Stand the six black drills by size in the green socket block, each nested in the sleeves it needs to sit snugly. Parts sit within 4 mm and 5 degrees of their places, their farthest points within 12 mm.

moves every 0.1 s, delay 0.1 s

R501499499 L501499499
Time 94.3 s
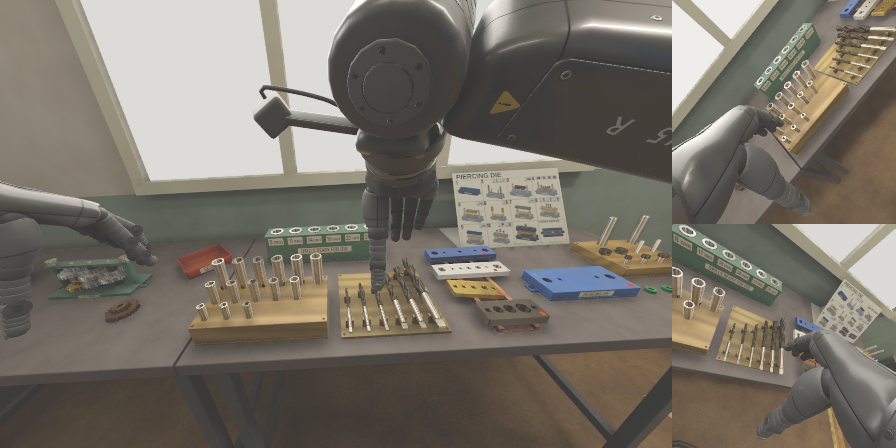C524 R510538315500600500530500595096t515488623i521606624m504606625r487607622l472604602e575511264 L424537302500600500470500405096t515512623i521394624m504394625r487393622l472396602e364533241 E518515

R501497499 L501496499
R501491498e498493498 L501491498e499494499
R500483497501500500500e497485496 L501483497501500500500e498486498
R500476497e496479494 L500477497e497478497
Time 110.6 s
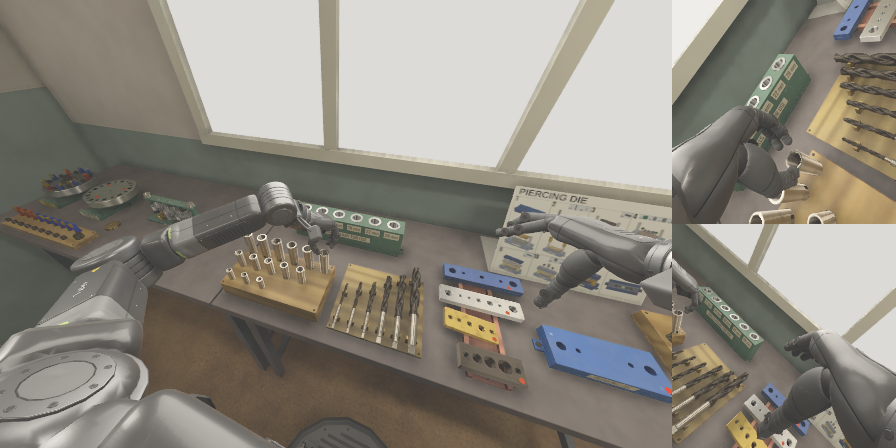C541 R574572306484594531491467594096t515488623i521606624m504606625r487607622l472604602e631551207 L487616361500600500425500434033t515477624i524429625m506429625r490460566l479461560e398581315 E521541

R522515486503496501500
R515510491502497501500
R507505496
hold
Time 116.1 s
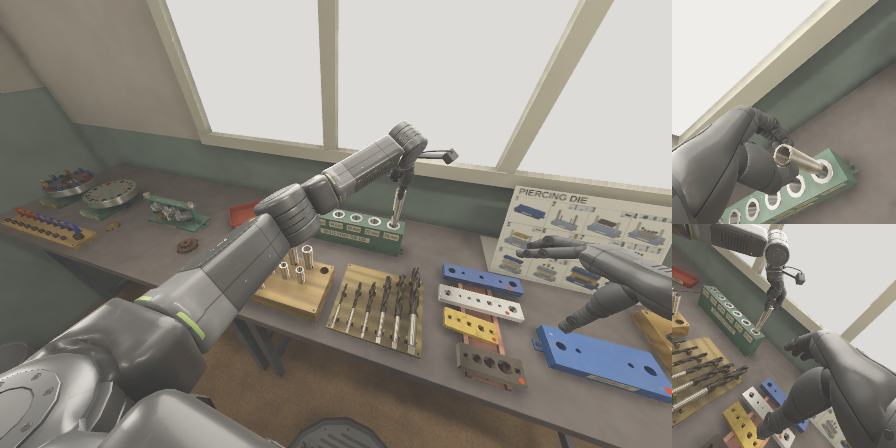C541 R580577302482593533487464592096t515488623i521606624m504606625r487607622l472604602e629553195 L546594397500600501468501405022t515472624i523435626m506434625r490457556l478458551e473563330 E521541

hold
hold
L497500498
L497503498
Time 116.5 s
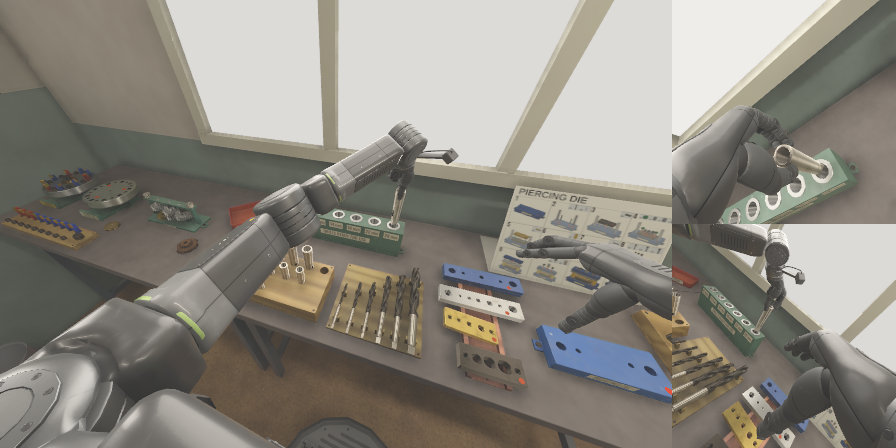C541 R580577302482593533487464592096t515488623i521606624m504606625r487607622l472604602e629553195 L546594397500600501468501405022t515472624i524436626m507434625r490457556l478458551e473563330 E521541

L497506498
L498506499
L498503499
hold
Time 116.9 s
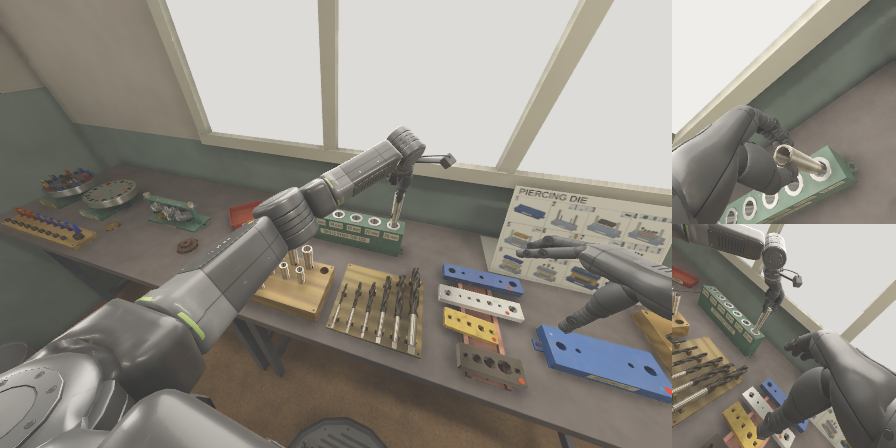C541 R580577302482593533487464592096t515488623i521606624m504606625r487607622l472604602e629553195 L546597397500600501468501405022t515472624i523436626m507434625r490457556l478458551e472565330 E521541

hold
L498505499t502477493i499512496m499510496
L498513499t503473490i498515495m499513495
L499514499t503472489m499513494
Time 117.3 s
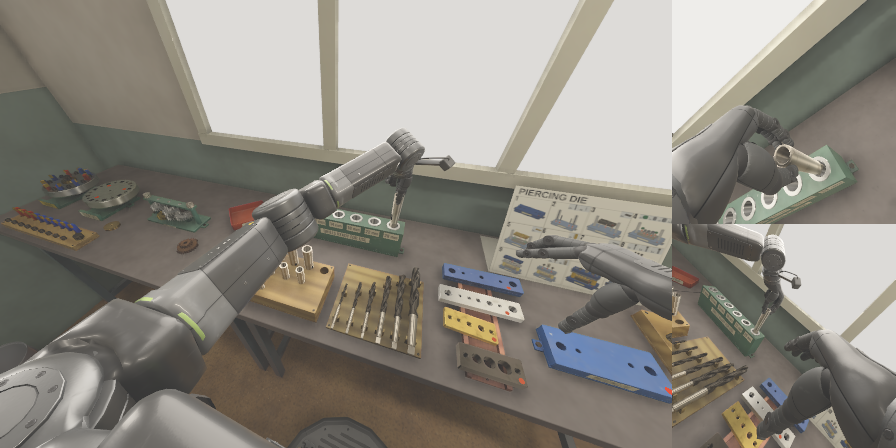C541 R580577302482592533487464592096t515488623i521606624m504606625r487607622l472604602e629553195 L546600397500600501468501405021t515472624i524436626m506435625r490457556l478458551e472567330 E521541

L499509500t503471489i497516494m500515494
L500507499500500500500
L499510499
L498509499
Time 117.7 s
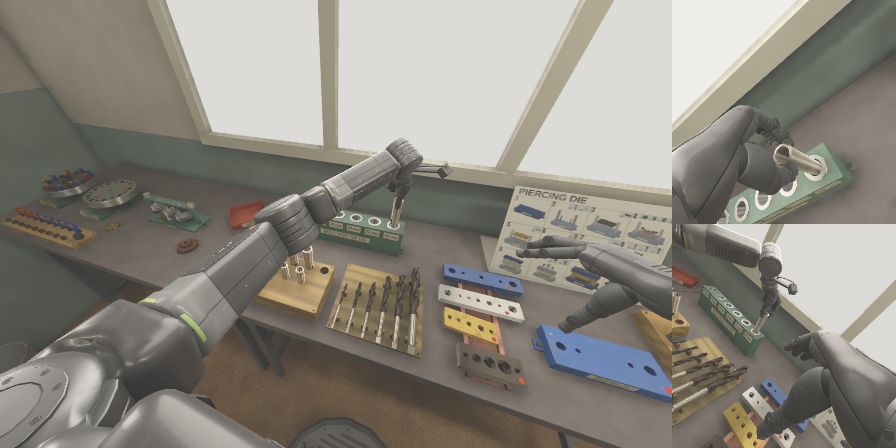C541 R580577302482592533487464592096t515488623i521606624m504606625r487607622l472604602e629553195 L546604397500600501468501405021t515472624i524436625m506435625r490457556l478458551e473569330 E521541

hold
L498501500
hold
hold
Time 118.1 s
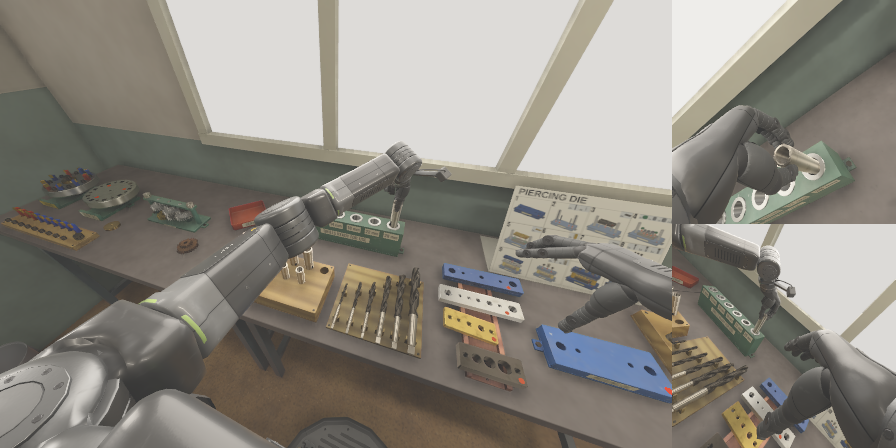C541 R580577302482593533487464592096t515488623i521606624m504606625r487607622l472604602e629553195 L546605397500600501468501405021t515472624i524436625m506435625r490457556l478458551e472570330 E521541

L499502499
L499504499
L498504500
L498502500
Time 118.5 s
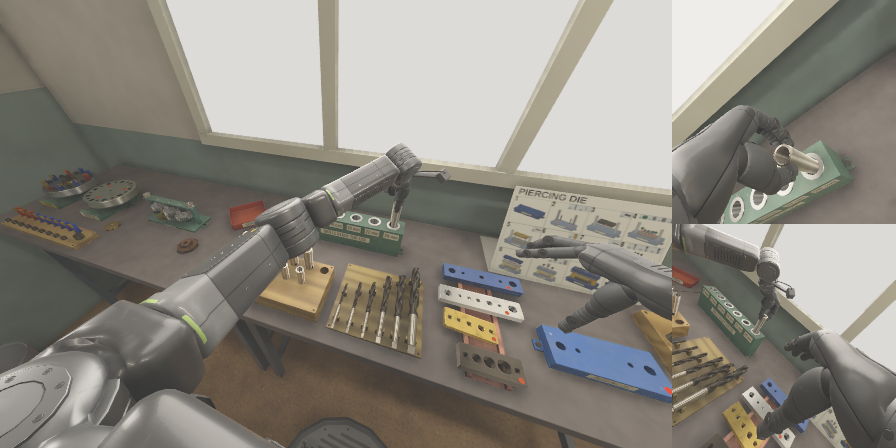C541 R580577302482592533487464592096t515488623i521606624m504606625r487607622l472604602e629553195 L546607397500600501468501405021t515472624i524436625m506435625r490457556l478458551e472570330 E521541

hold
hold
hold
L499506499
L499514499
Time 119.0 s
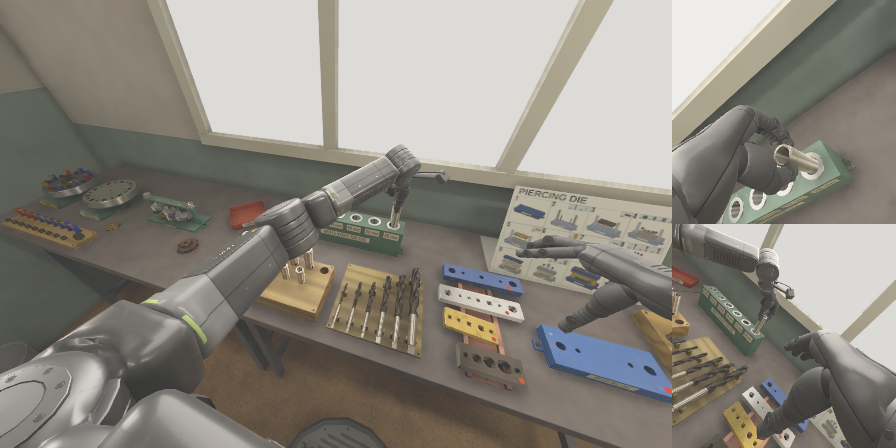C541 R580577302482592533487464592096t515488623i521606624m504606625r487607622l472604602e629553195 L546608397500600501468501405021t515472624i524436625m506435625r490457556l478458551e472571330 E521541

L499525499
L498532500e501512497
L498532500e501513496
L498528499e501511497
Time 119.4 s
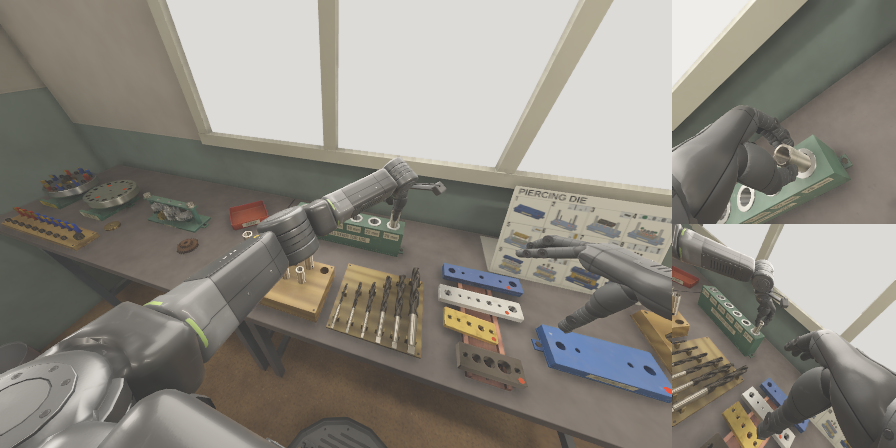C541 R580577302482592533487464592096t515488623i521606624m504606625r487607622l472604602e629553195 L546618397500600501468501405021t515472624i524436625m506435625r490457556l478458551e473575328 E521541

L499521499
L499515499
L499508499
L498504499
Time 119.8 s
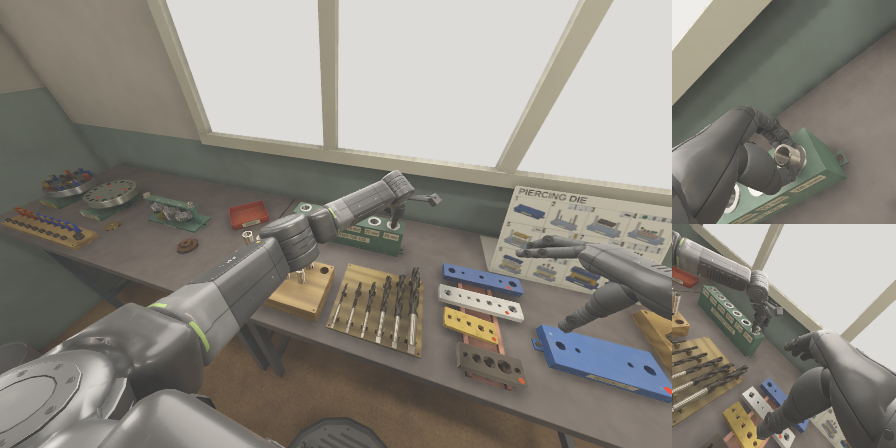C541 R580577302482592533487464592096t515488623i521606624m504606625r487607622l472604602e629553195 L546624397500600501468501405021t515472624i524436625m506435625r490457556l478458551e473577328 E521541

hold
Lt504471489
hold
Lt502485496i499508498m499508497
L499501500t499500500i500501500m500501500
L499499500t500501500i500499500m500499500
Lt500501500i500498500m501498500
L498496499t500501500i500497500m500497500
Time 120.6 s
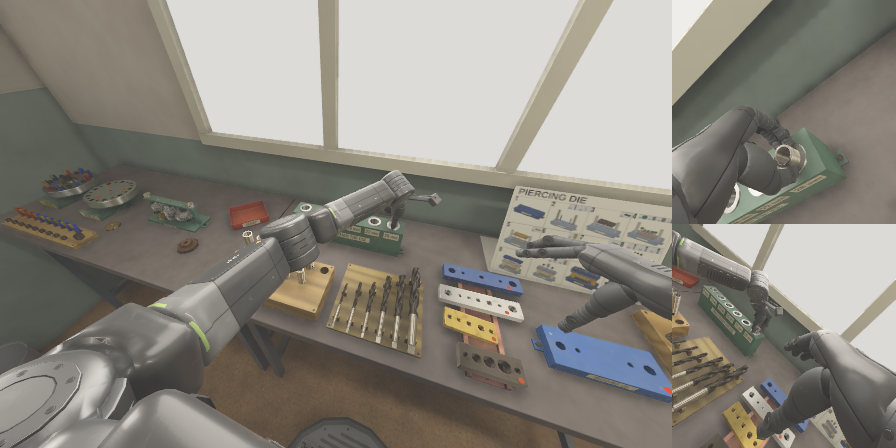C541 R580577302482593533487464592096t515488623i521606624m504606625r487607622l472604602e629553195 L546624397500600501468501405025t515474624i524435626m506434625r490457556l478458551e473577328 E521541

L498490499500499500500t500502500i500497500m500497500
L497483499t500506500i499492500m500494500r500500503l500501503
L495476497t500504500i499494500m500496500r500501504
L486478493500499500500r500503505l501502506
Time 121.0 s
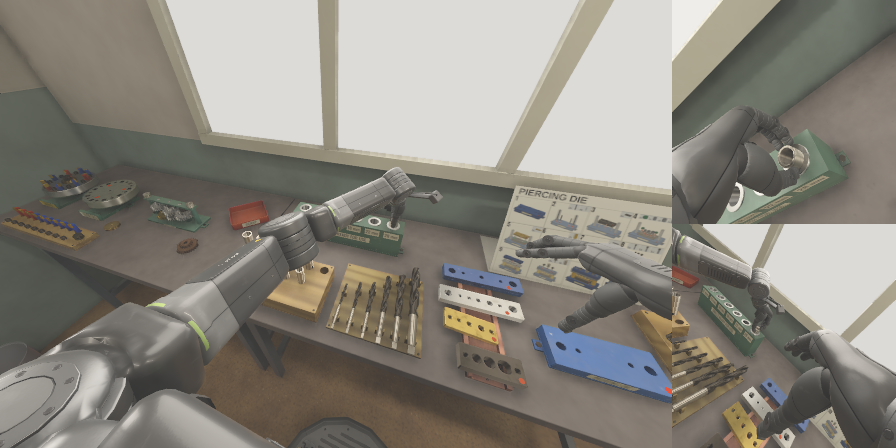C541 R580577302482593533487464592096t515488623i521606624m504606625r487607622l472604602e629553195 L546620397500600501469501405033t515478624i524429626m506429625r490457557l478459552e471576328 E521541

L473484488500498500500i500499500r500502505l500501504
L461493483499497500500i500501500r500500504l500500503
L452498479499497500500r500499503l500500502e446514505
L448500477499497500500r500500502e442513501
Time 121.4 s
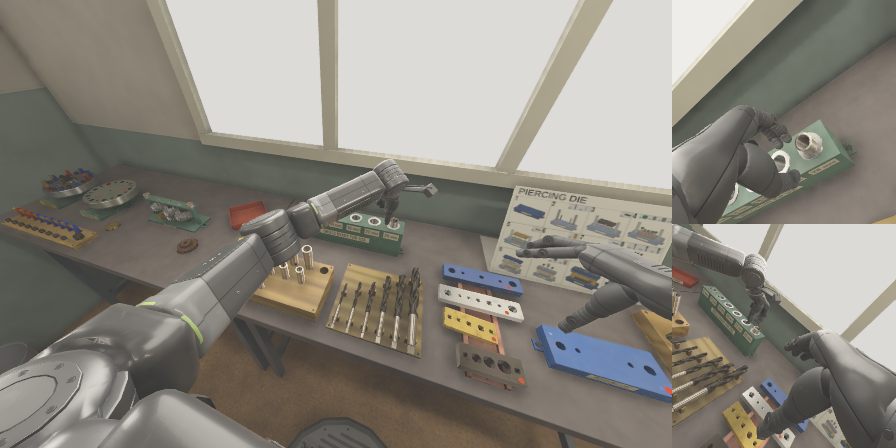C541 R580577302481592533487464592096t515488623i521606624m504606625r487607622l472604602e629553195 L535614392500600501472501404036t515479624i524427626m506428625r490459563l478460557e455580331 E521541

L447501476499496500500r500500502e444511498
L447501475499496500500l500500501
L447501475499496500500r500501501
L447501477499496500500r500501501
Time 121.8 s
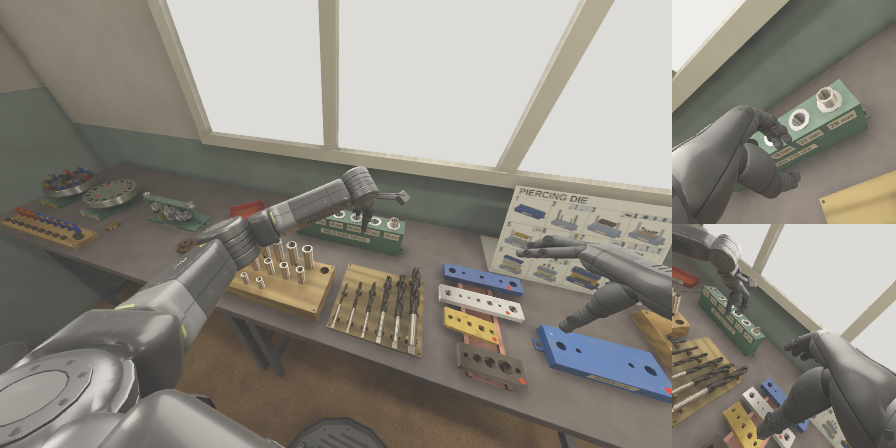C541 R580576302481592533487464592096t515488623i521606624m504606625r487607622l472604602e629553195 L514615382500600501477501403036t515479624i524428626m506428625r490459565l478460558e433584329 E521541

L447501477499496500500l501501501
L447502476499497501500
L447501476499497500500
L449501477500497500500e450492478
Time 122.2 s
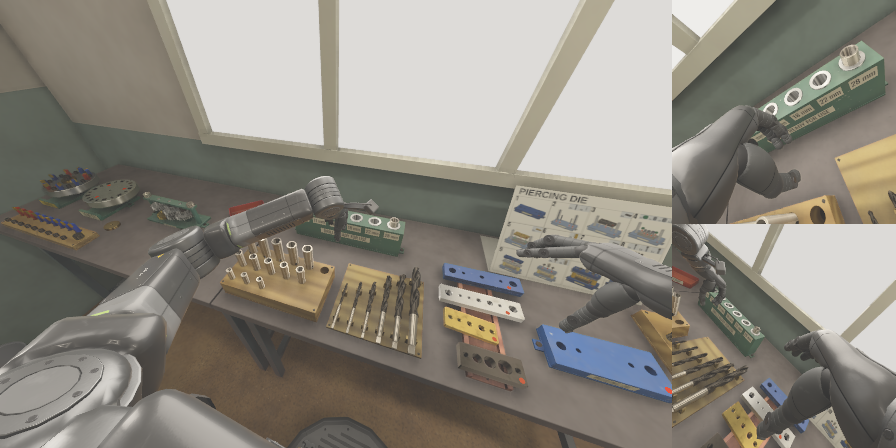C541 R580576302482592533487464592096t515488623i521606624m504606625r487607622l472604602e629553195 L494616373500600500482500402036t515479624i524428626m506428625r490460566l479461560e413584323 E521541

L454501480500497500500e454488478
L463501483
L475501489499499501500
L486500494
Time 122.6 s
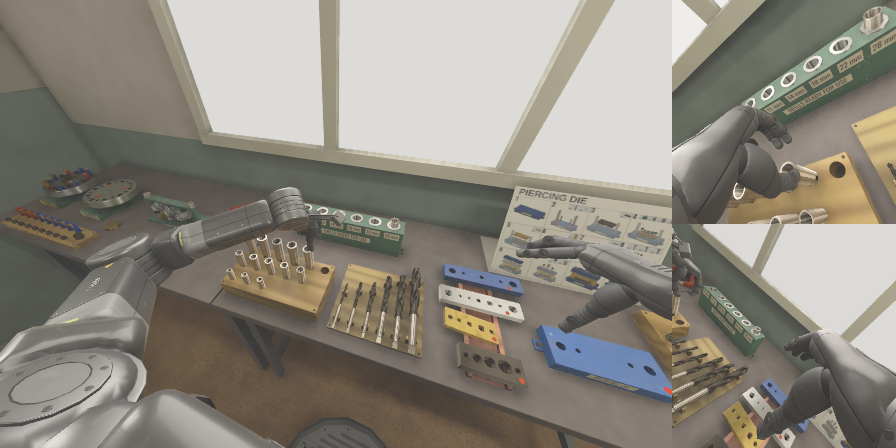C541 R580577302482592533487464592096t515488623i521606624m504606625r487607622l472604602e630553195 L477616366500600501485501401036t515479624i523428626m506428625r490460566l479461560e398581315 E521541

hold
hold
R500499500 L500499500
hold
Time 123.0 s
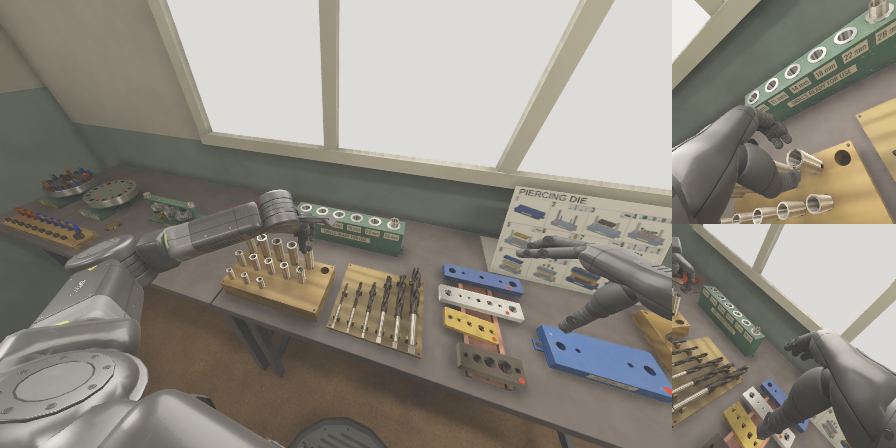C541 R580577302482593533487464592096t515488623i521606624m504606625r487607622l472604602e629553195 L475616365500600500485500401036t515479624i523428626m506428625r490460566l479461560e397580314 E521541

hold
hold
L500500501
hold
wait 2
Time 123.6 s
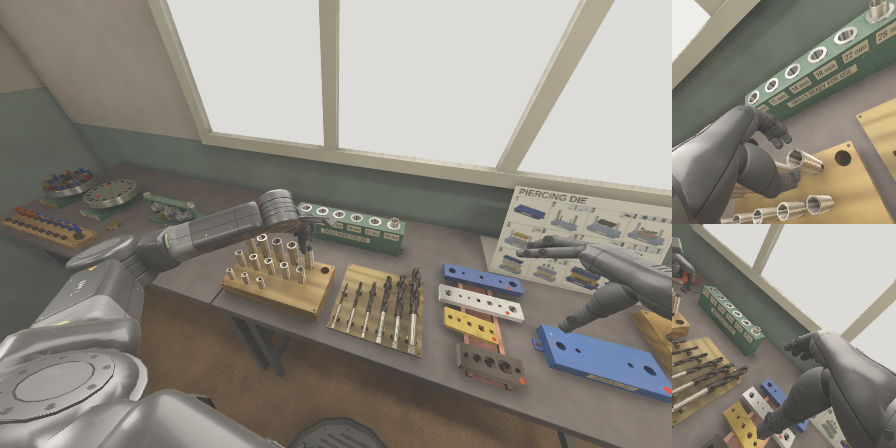C541 R580577302482593533487464592096t515488623i521606624m504606625r487607622l472604602e629553195 L475617365500600500485500401036t515479624i524428626m506428625r490460566l479461560e397580314 E521541

L500506500
L500513500t500497500i500504500m500503500
L500517499t500495500i500506500m500505500
L500516499t500495500i500506500m500505500
L500509500t500495500i500506500m500505500
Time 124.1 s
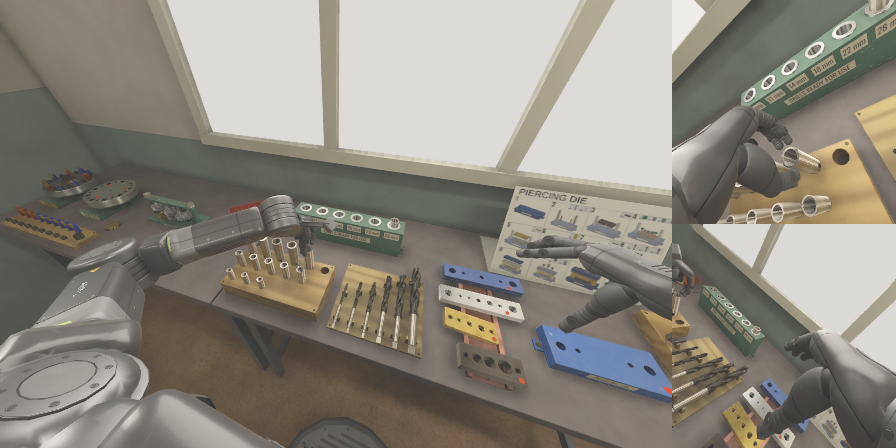C541 R580577302482593533487464592096t515488623i521606624m504606625r487607622l472604602e629553195 L475622365500600500485500401029t515476624i524432626m506431625r490460566l479461560e397582313 E521541

L500504500t500496500m500505500
Lt500501500i500501500m500505500
Lt501495499i500504499m500502499
Lt501487497i499507498m500504498r500500498l500499498
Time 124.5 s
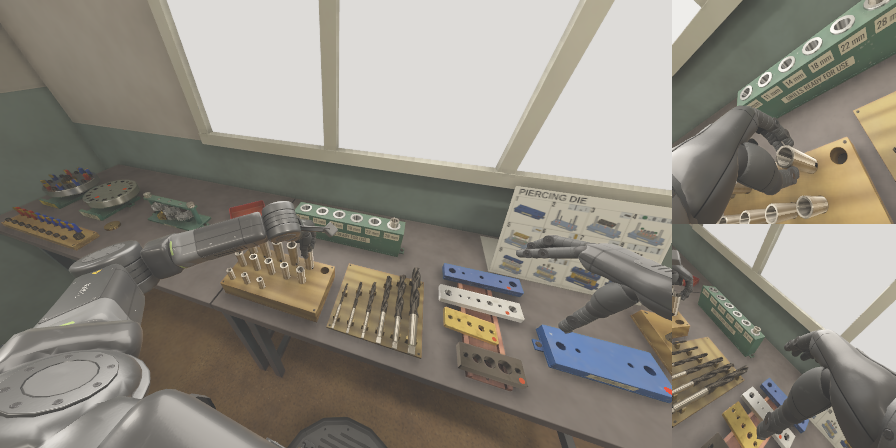C541 R580577302482593533487464592096t515488623i521606624m504606625r487607622l472604602e629553195 L475623365500600500485500401026t515476625i524435626m506435626r490460566l479461560e397583313 E521541

Lt502478494i499510497m500506497r500500497l501500497
Lt502478494i498511497m499508497
L500496500i498512497m499510497r500500497l501500497
L500490500i498512496m499510496r500500497
